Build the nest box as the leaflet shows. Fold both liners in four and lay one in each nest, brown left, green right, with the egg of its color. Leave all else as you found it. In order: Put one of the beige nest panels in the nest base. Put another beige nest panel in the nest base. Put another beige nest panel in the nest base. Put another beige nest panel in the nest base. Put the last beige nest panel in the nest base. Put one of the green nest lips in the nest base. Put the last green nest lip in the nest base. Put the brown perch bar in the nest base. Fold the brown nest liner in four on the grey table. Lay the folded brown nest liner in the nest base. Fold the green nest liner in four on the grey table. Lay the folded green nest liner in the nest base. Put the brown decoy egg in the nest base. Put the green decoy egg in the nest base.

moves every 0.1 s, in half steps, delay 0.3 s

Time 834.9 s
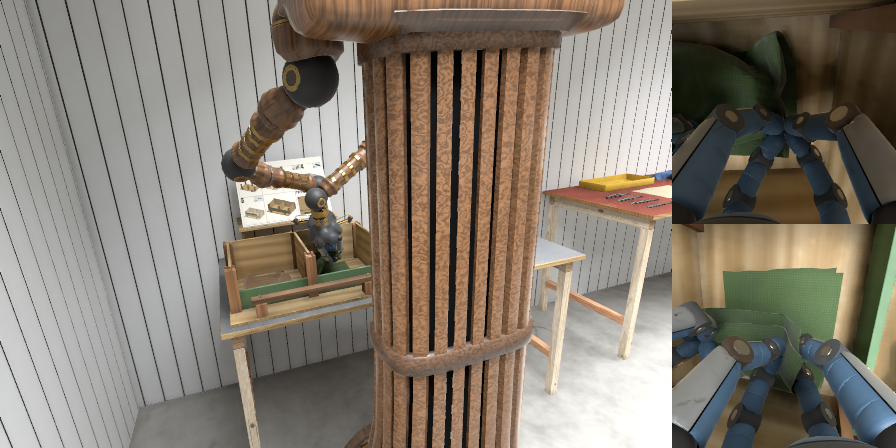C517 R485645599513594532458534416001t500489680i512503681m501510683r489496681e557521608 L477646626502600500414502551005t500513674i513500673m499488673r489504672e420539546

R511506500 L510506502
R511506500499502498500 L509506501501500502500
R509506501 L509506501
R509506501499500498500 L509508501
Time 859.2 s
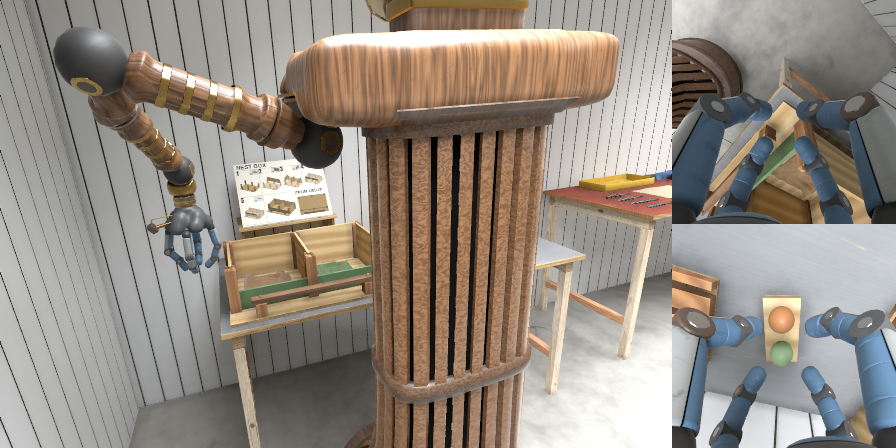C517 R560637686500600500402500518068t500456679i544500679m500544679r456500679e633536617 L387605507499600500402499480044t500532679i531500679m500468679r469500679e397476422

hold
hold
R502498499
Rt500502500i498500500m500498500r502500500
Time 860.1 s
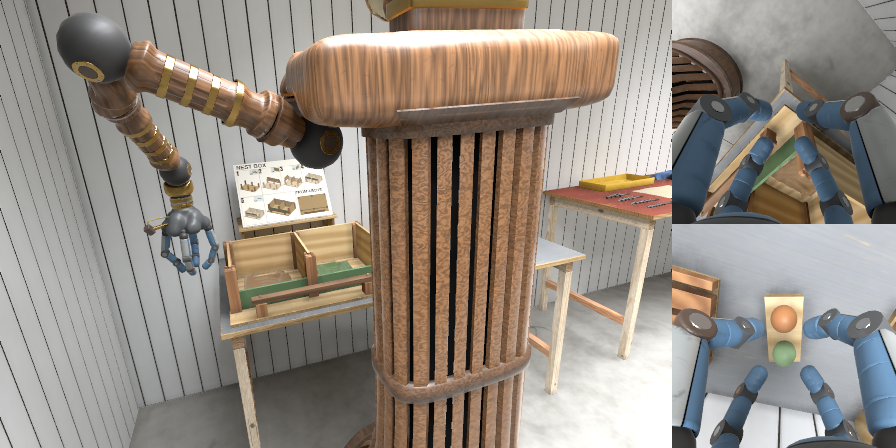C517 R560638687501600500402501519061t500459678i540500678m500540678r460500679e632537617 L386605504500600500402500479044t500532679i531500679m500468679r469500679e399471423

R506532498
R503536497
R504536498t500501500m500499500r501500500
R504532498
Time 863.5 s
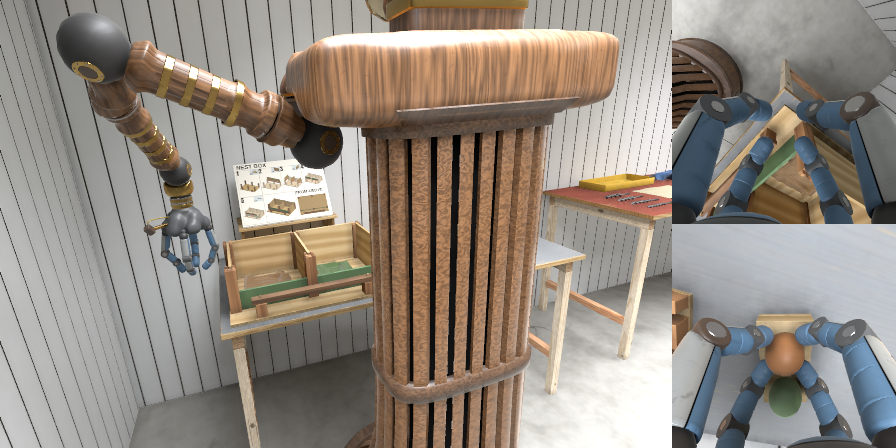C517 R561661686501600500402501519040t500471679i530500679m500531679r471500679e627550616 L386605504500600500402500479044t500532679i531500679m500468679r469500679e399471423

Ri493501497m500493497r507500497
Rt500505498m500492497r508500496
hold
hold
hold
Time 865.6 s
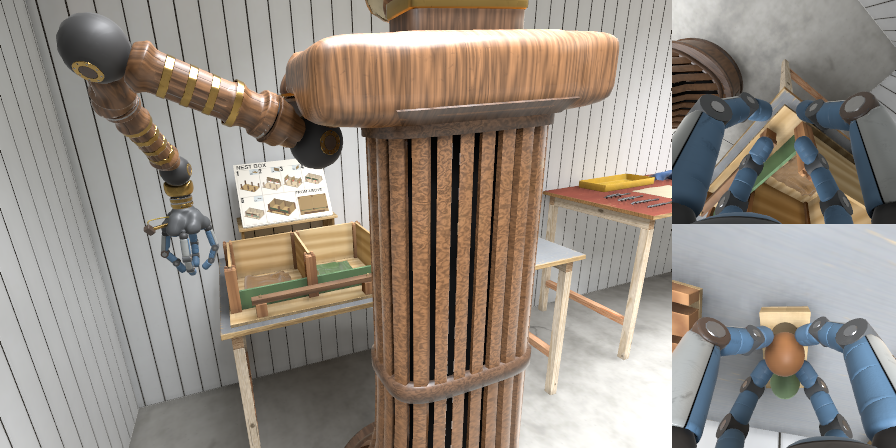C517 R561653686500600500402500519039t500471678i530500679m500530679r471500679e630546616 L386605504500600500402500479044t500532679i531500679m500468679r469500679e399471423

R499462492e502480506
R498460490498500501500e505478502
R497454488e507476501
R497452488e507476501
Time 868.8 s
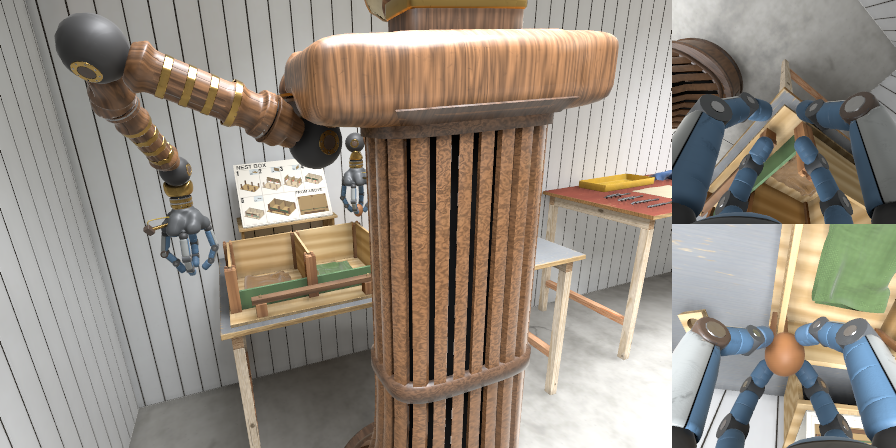C517 R516607643500600500405499531039t500471678i530500679m500530679r471500679e617519622 L386605504500600500402500479044t500532679i531500679m500468679r469500679e399470423

R475498482500502500500
R451496466500504500500
R441496458500504500500e440500508
R441496458500504500500e439498504
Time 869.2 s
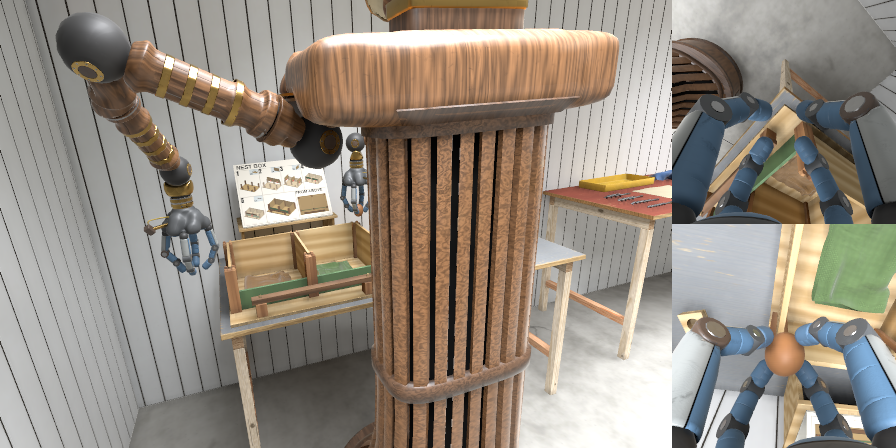C517 R515607643499600500405499531039t500471678i530500679m500530679r471500679e617519622 L386605504500600500402500479044t500532679i531500679m500468679r469500679e399471423

R442496460500504500500e436502503
R442498460e442506501
R442498460501504502500e439504500
R442496460501504502500
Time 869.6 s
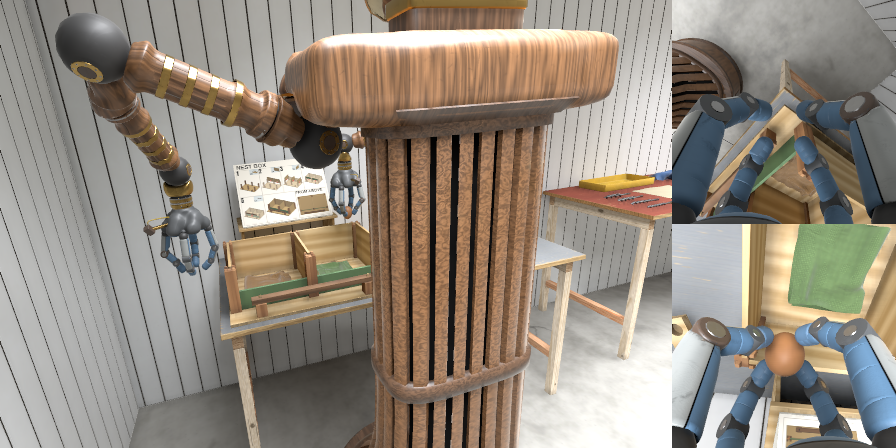C517 R502607634500600500406500534039t500471678i530500679m500530679r471500679e606519623 L386605504500600500402500479044t500532679i531500679m500468679r469500679e399471423

R442496460500504500500
R442496460500504500500
R441498462501504502500e436500492
R442498466
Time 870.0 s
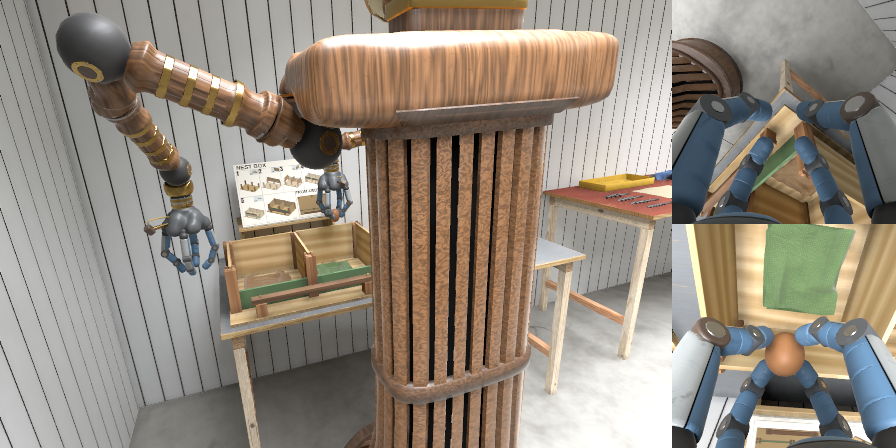C517 R488607626500600500407500537039t500471678i530500679m500530679r471500679e594520623 L386605504500600500402500479044t500532679i531500679m500468679r469500679e399470423

R442498466499502503500
R443498468499504503500
R442500470e432504483
R442500470500502500500
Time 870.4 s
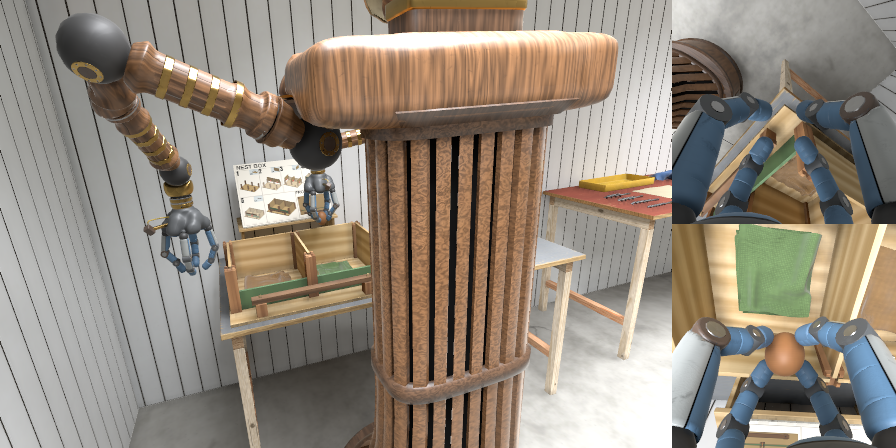C517 R475607618500600500408500539039t500471678i530500679m500530679r471500679e580520621 L386605504500600500402500479044t500532679i531500679m500468679r469500679e399471423

R440500471
R440502471501504502500
R443500472e433504474
R443500472503502501500e431500471
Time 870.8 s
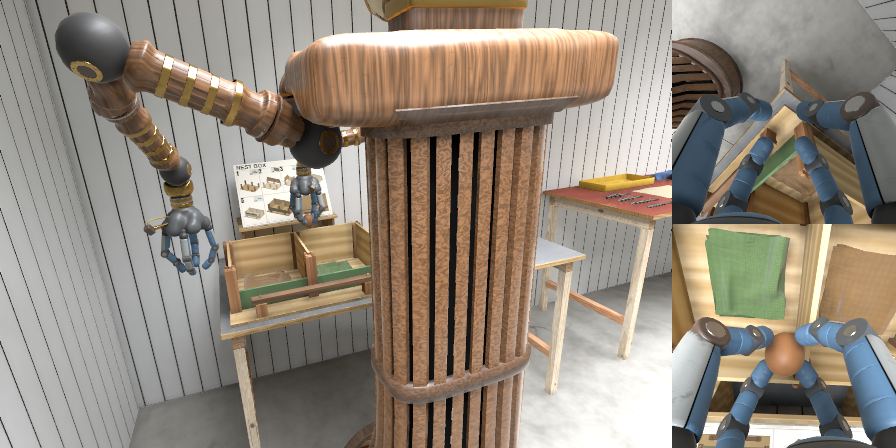C517 R461607612500600499409500541039t500471678i530500679m500530679r471500679e567521618 L386605504500600500402500479044t500532679i531500679m500468679r469500679e399470423

R441500473501504502500e435504469
R443502472
R441500473501502502500
R443500472503502501500
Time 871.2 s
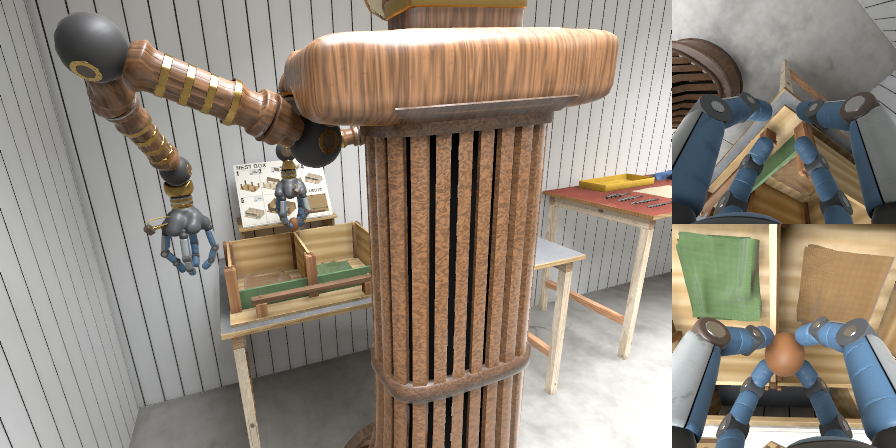C517 R447608606500600500410500544039t500471678i530500679m500530679r471500679e553522613 L386605504500600500402500479044t500532679i531500679m500468679r469500679e398470423

R444502471501504502500
R447504472e439506458
R454510478501502502500e443506459
R463514483
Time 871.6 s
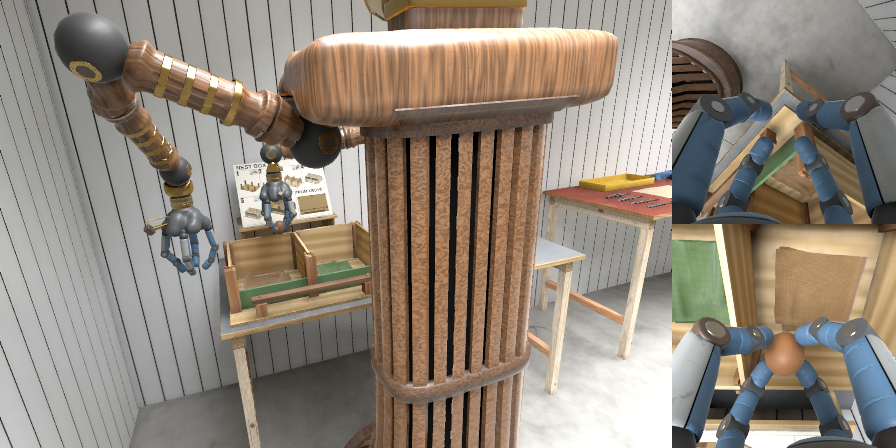C517 R434608600500600500411500546039t500471678i530500679m500530679r471500679e540525605 L386605504500600500402500479044t500532679i531500679m500468679r469500679e399470423

R475524487
R483532492
R491538495
R495540493
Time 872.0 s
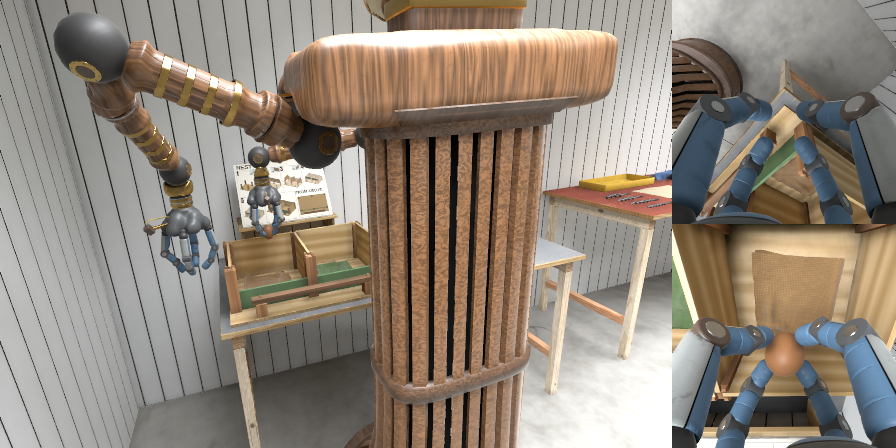C517 R424612596500600499412500547039t500471678i530500679m500530679r471500679e529526597 L386605504500600500402500479044t500532679i531500679m500468679r469500679e399470423

R496540495
R498542496e481522482
R499542498
R497538497
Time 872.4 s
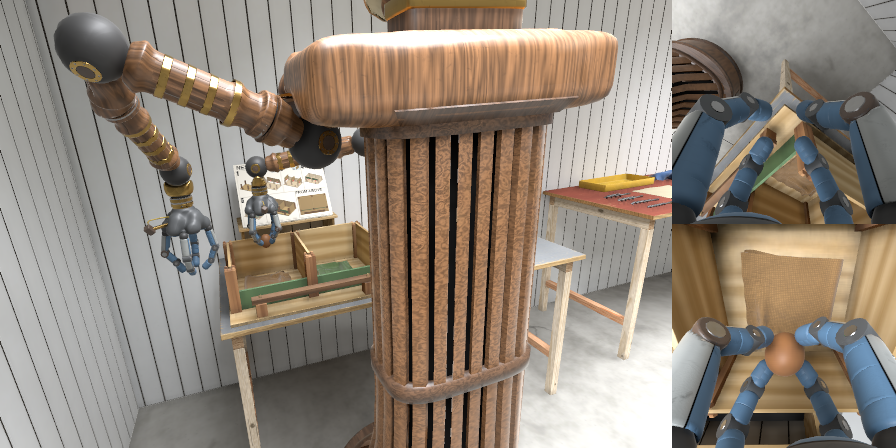C517 R421622595500600500412500547039t500471678i530500679m500530679r471500679e525533593 L386605504500600500402500479044t500532679i531500679m500468679r469500679e399470423

R498534496
R499530498
R499520498
R501512497
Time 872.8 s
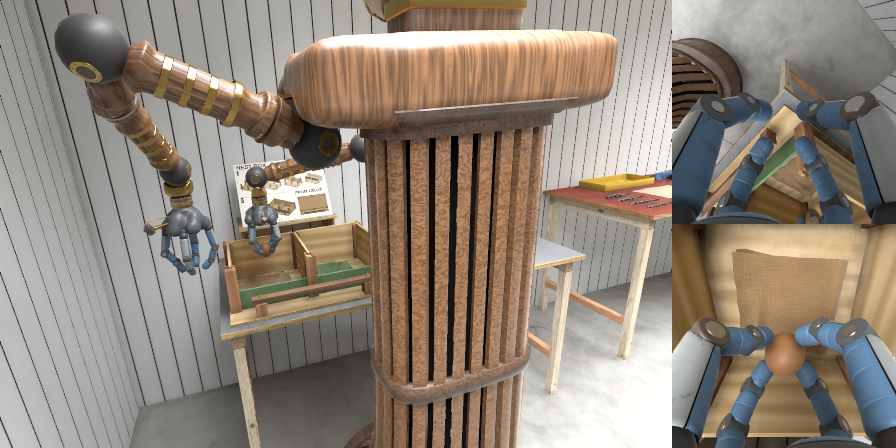C517 R420630594500600500412500547039t500471678i530500679m500530679r471500679e523536591 L386605504500600500402500479044t500532679i531500679m500468679r469500679e399470423

R503506497
R504502498
hold
hold
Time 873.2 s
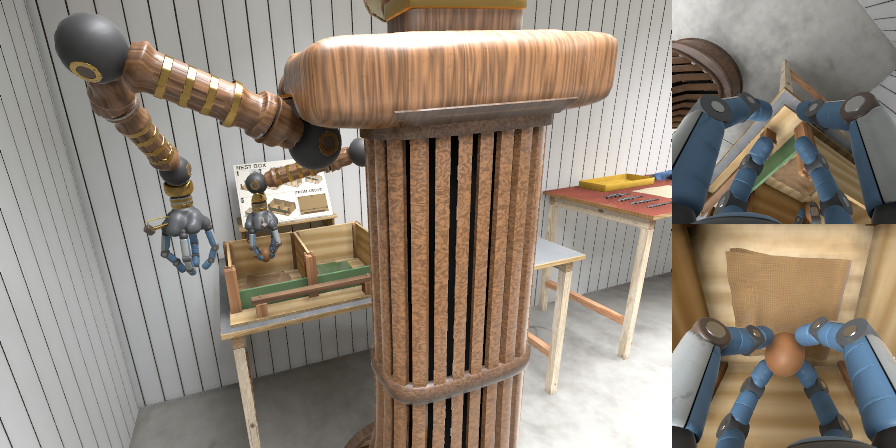C517 R419635594499600500412500547039t500471678i530500679m500530679r471500679e522540589 L386605504500600500402500479044t500532679i531500679m500468679r469500679e399470423

hold
hold
Rt500505498i493502498m499493498r508500497
R506496498
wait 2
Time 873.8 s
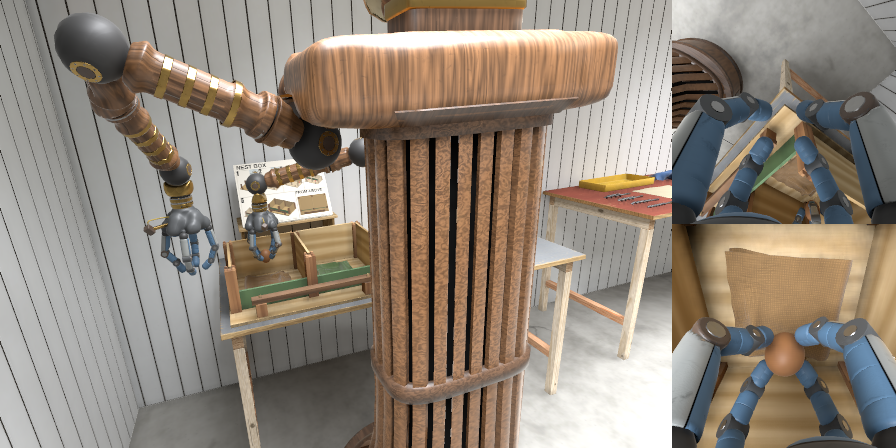C517 R419635594499600500412499547039t500471678i530500679m500531679r471500679e522540589 L386605504500600500402500479044t500532679i531500679m500468679r469500679e399470423

Ri493500496m500492496
hold
hold
R502500499
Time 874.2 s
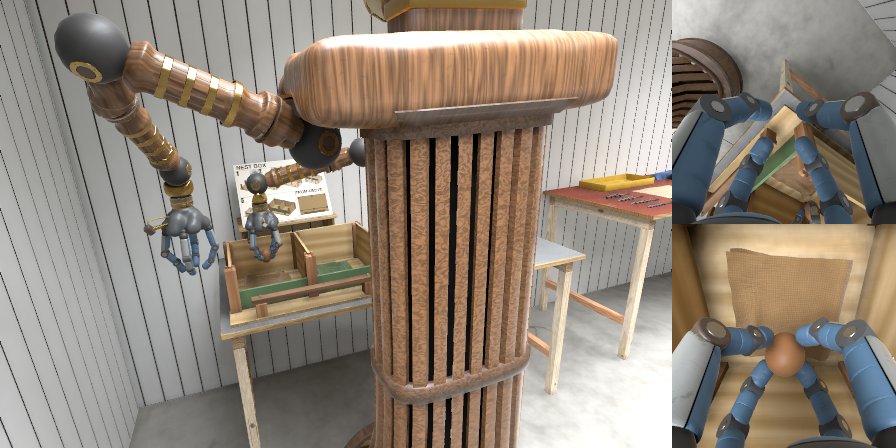C517 R420635594499600500412499547039t500472678i530501679m499531679r471500679e523540589 L386605504500600500402500479044t500532679i531500679m500468679r469500679e399470423

R502506499
R501514497
R501522497
R501528497502502499500
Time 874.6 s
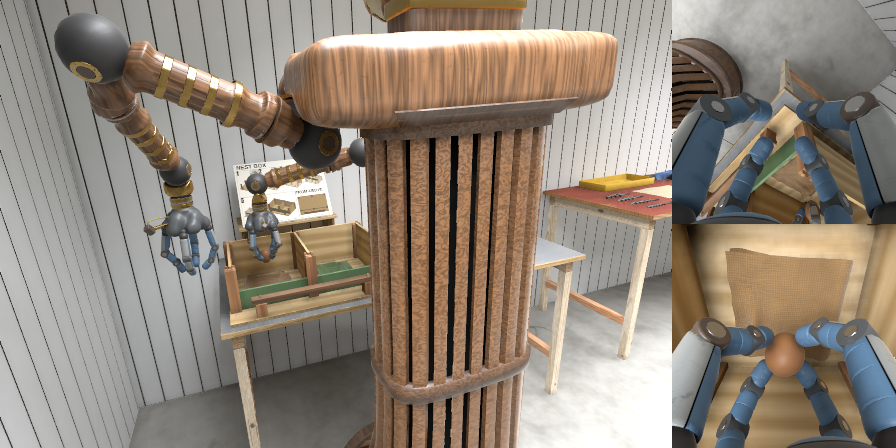C517 R419635594499600500412499547039t500472678i530500678m499531679r471500679e522540589 L386605504500600500402500479044t500532679i531500679m500468679r469500679e399470423

R500532496i494500498m501493498r509501496e480514474
R500532496
R501530497
R501532497i493501497m500492497
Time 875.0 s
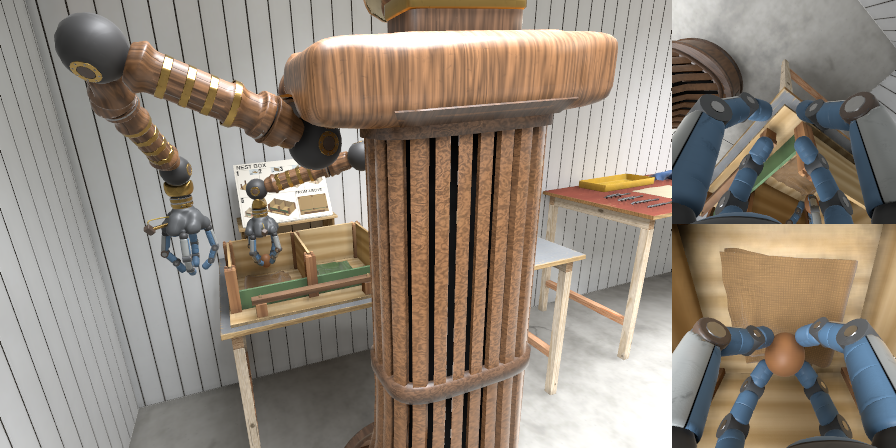C517 R419641594500600500412500548039t500472678i530500678m499531679r471500679e521543587 L386605504500600500402500479044t500532679i531500679m500468679r469500679e399470423

R500530496
R502526495
R504520498
R504518498
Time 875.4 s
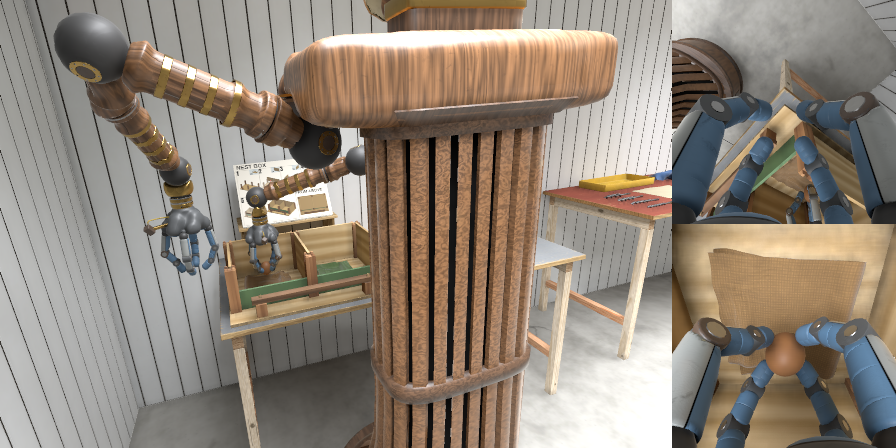C517 R418649593500600500412500548039t500472678i530500679m500531679r471501679e519547583 L386605504500600500402500479044t500532679i531500679m500468679r469500679e399470423

R502516499
R502512499
R503510497
R504508498
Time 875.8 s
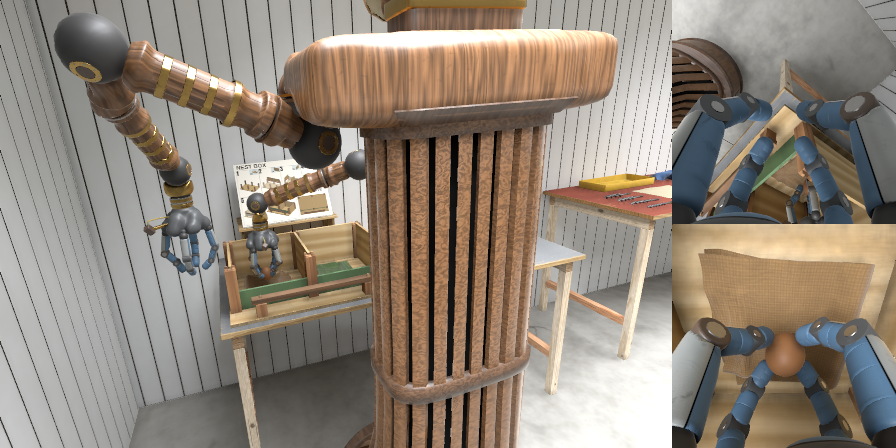C517 R418654593500600500412500548039t500472678i530500679m500531679r471501679e518550580 L386605504500600500402500479044t500532679i531500679m500468679r469500679e399470423

R504506498
hold
hold
R504498498
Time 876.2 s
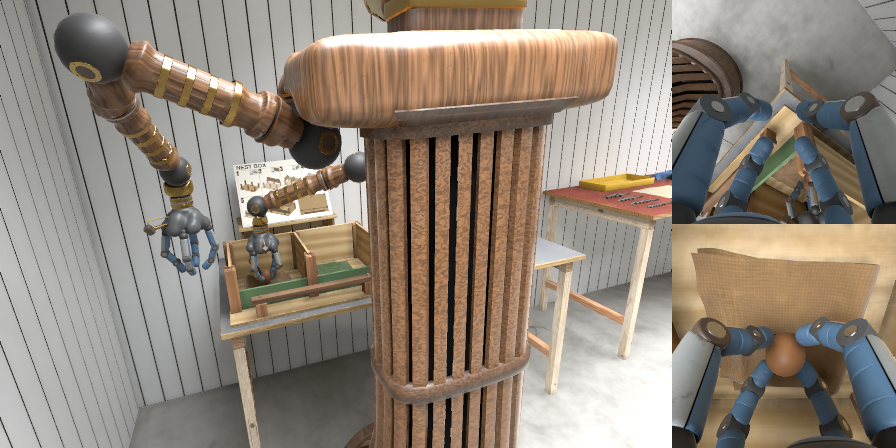C517 R418657593500600500412500548039t500472678i530500679m500531679r471501679e517552578 L386605504500600500402500479044t500532679i531500679m500468679r469500679e399470423

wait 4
Rm499491496
R506498498
R506500498
R504502498
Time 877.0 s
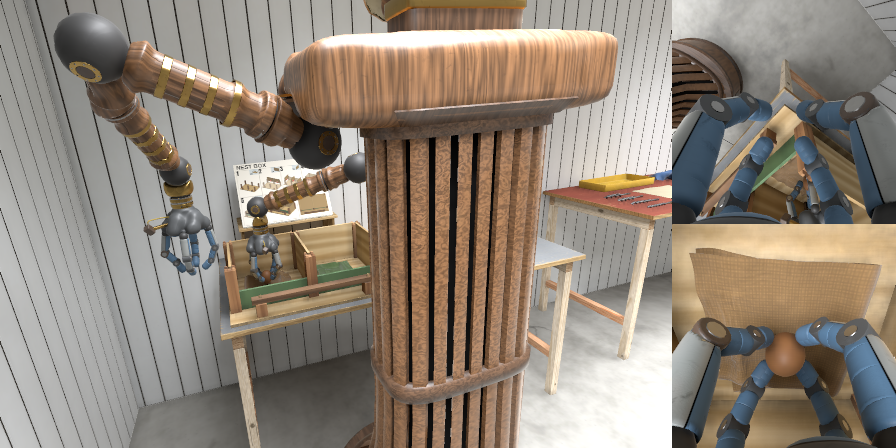C517 R418657593500600500412500548039t500472678i530500679m500531679r471501679e517553578 L386605504500600500402500479044t500532679i531500679m500468679r469500679e399470423

R504502498
hold
R504500498
R504502498
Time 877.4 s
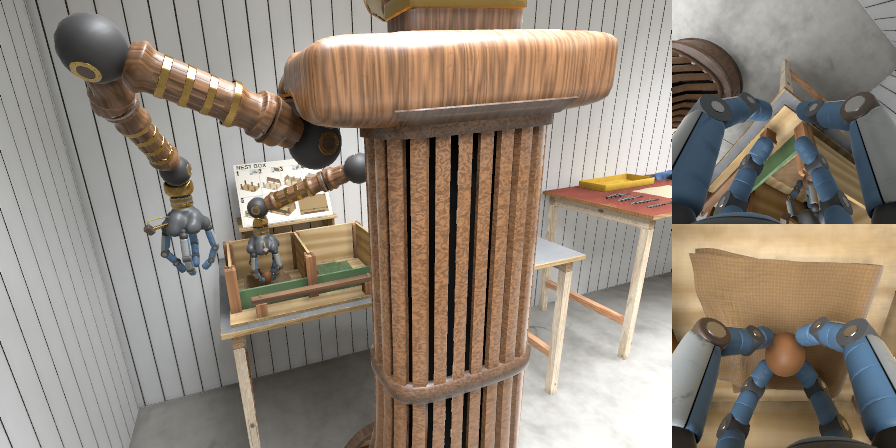C517 R418658593500600500412500548039t500472678i530500679m500531679r471501679e517553578 L386605504500600500402500479044t500532679i531500679m500468679r469500679e399470423

hold
R504500498
R503500497
R503500497
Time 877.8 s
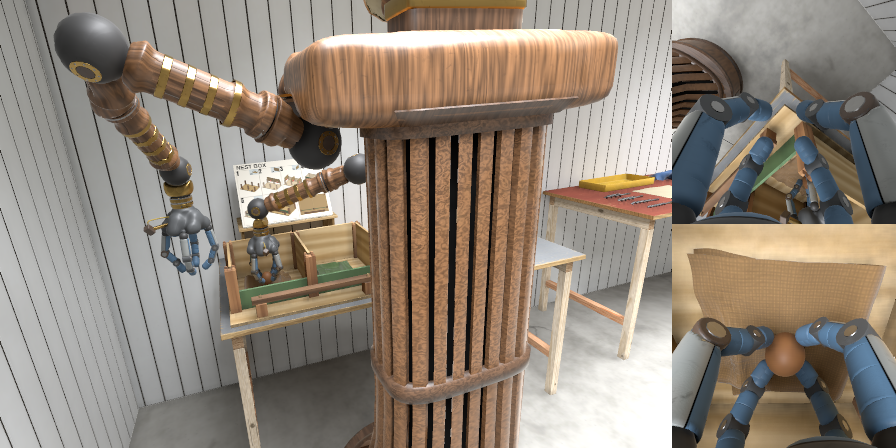C517 R418659593500600500412500548039t500472678i530500679m500531679r471501679e517554577 L386605504500600500402500479044t500532679i531500679m500468679r469500679e399470423

hold
R506498498
hold
R504498498
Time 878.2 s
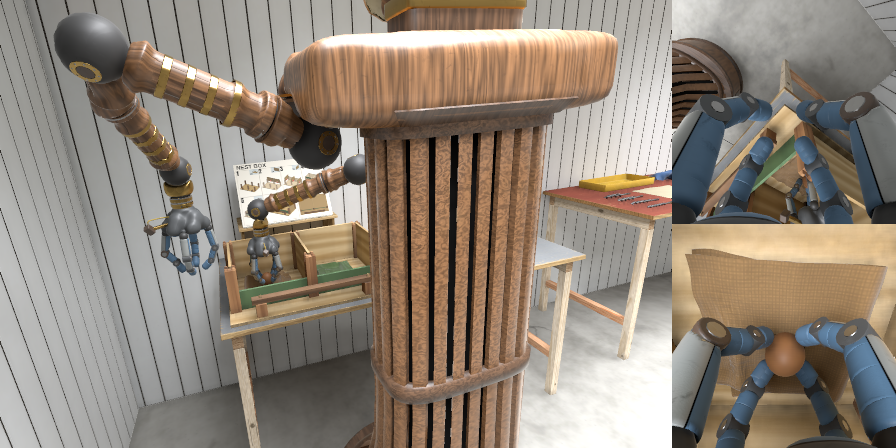C517 R418659593500600500412500548039t500472678i530500679m500531679r471501679e516554577 L386605504500600500402500479044t500532679i531500679m500468679r469500679e399470423

hold
hold
hold
hold
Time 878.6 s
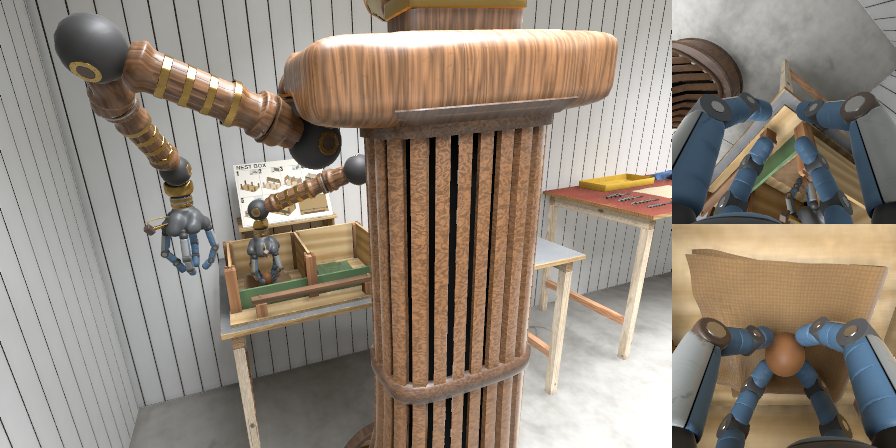C517 R418660593500600500412500548039t500472678i530500679m500531679r471501679e517554577 L386605504500600500402500479044t500532679i531500679m500468679r469500679e399470423

hold
R504498498498500501500
R504500498
hold
R504500498
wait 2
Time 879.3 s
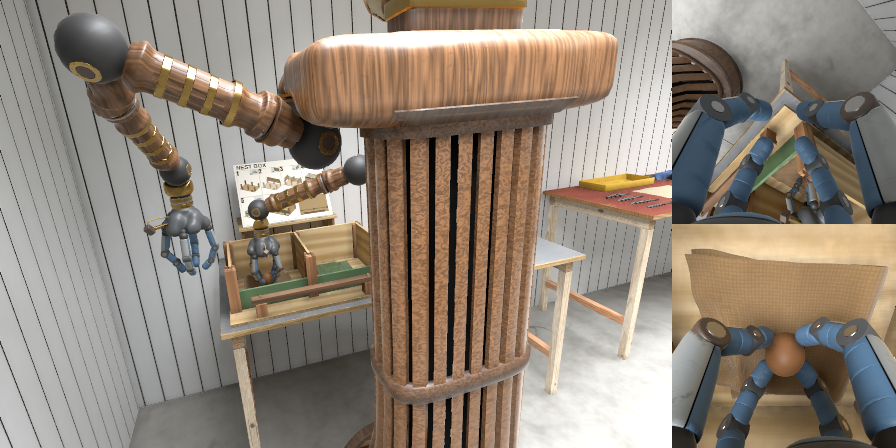C517 R418660593500600500412500548039t500472678i530500679m500531679r471501679e516554577 L386605504500600500402500479044t500532679i531500679m500468679r469500679e399470423

R504498498
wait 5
Rt500502499i497500499m500496498r504500498
Rt500499500i499500500m500499500r501500500
Ri501500500m500501500r499500500
Rt500499500i502500500m500502500r498500500
Rt500499500
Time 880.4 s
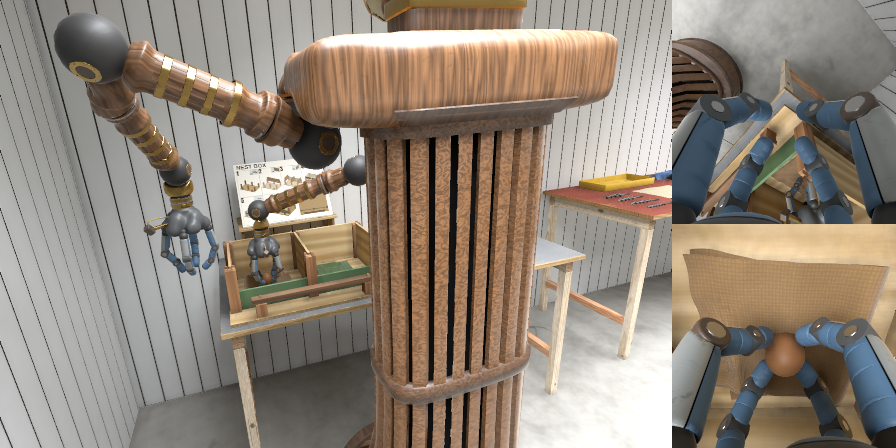C517 R418661593500600500412500548039t500471678i530500679m500531679r471501679e516555576 L386605504500600500402500479044t500532679i531500679m500468679r469500679e399470423

hold
Rt500498500i501500500m500502500r498500500
Rt500498500m500501500r497500500
Rt500498500
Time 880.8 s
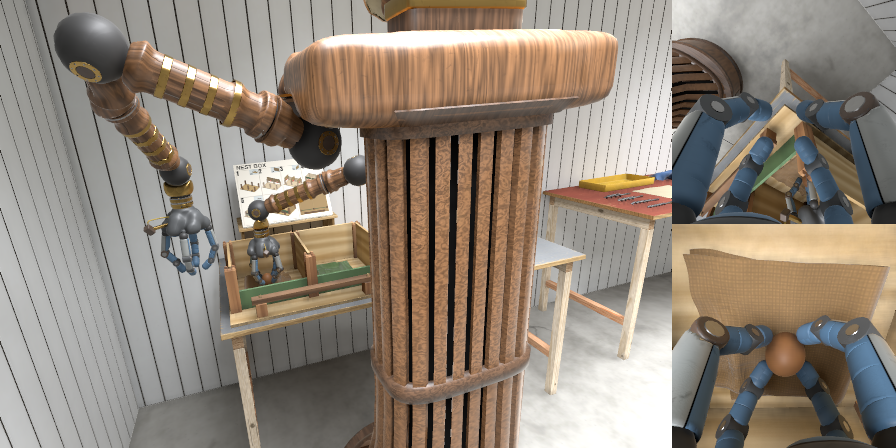C517 R418661593500600500412500548043t500470679i532500679m500533679r469500679e516555576 L386605504500600500402500479044t500532679i531500679m500468679r469500679e399470423

hold
Rt500497500i502500500m500501500r498500500
hold
Rt500497500i503500500m500503500r497500500
hold
Rt500497500i503500500m500503500r497500500
